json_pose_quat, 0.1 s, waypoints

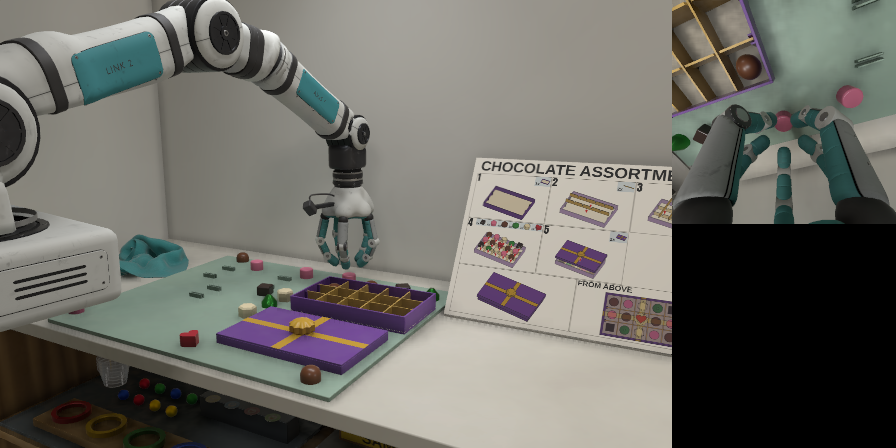R 769 72 59, 0 0 -100, 89 46 0, 37, tips 0 -27 146, 26 -9 146, 15 21 146, -16 22 146, -26 -8 146. Base. Camera -185 -714 401, 74 64 -21, 65 -76 -1
{"arm": {"position": [0.769, 0.072, 0.059], "rotation": [0.001, 0.518, 0.855, 0.000], "gripper": 0.037, "thumb": [0.000, -0.027, 0.146], "index": [0.026, -0.009, 0.146], "middle": [0.015, 0.021, 0.146], "ring": [-0.016, 0.022, 0.146], "little": [-0.026, -0.008, 0.146]}, "base": [0.000, 0.000, 0.000]}

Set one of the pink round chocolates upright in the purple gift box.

{"arm": {"position": [0.770, 0.072, 0.031], "rotation": [0.002, 0.521, 0.854, 0.000], "gripper": 0.029, "thumb": [0.000, -0.023, 0.146], "index": [0.022, -0.007, 0.146], "middle": [0.013, 0.017, 0.146], "ring": [-0.014, 0.020, 0.146], "little": [-0.022, -0.007, 0.146]}, "base": [0.000, 0.001, 0.000]}
